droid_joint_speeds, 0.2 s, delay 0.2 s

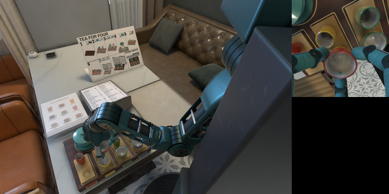R joints -98 13 116 -16 -92 -162, 55 396 124, 1 -1 -100, -28 -96 1, 41, tips 0 -28 152, 25 14 152, -26 15 152. Torso joints 660. Base. Camera -259 191 726, 72 8 -69, 13 -99 2

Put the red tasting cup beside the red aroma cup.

[-0.20, 0.23, -0.71, 0.20, 0.49, -0.17, 0.82, 0.000, 0.000, 0.000, 0.000, 0.000, 0.000, 0.000, 0.000, 0.000, 0.000, 0.000, 0.000, 0.00]
